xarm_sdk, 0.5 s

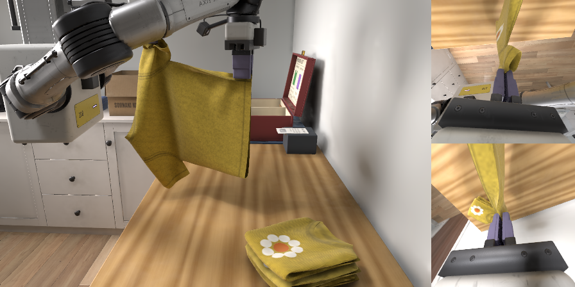R 559 -313 349, 0 0 -100, 35 94 0, 4. L 349 -233 424, 0 0 -100, -35 -94 0, 3. Base. Camera 496 -1065 427, 0 95 -31, 100 -1 -1
right.set_servo_cartesian([558.9, -312.8, 348.9, -180.0, -0.2, 159.4])
right.set_gripper_position(33)
left.set_servo_cartesian([348.6, -233.0, 424.0, -179.9, 0.1, -20.5])
left.set_gripper_position(26)
base.move(0.0, 0.0, 0.0)

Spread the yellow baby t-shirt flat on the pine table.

right.set_servo_cartesian([559.1, -309.9, 349.8, -180.0, -0.2, 161.5])
right.set_gripper_position(0)
left.set_servo_cartesian([344.9, -239.7, 424.0, -179.9, 0.1, -18.4])
left.set_gripper_position(0)
base.move(0.0, -0.1, 0.0)
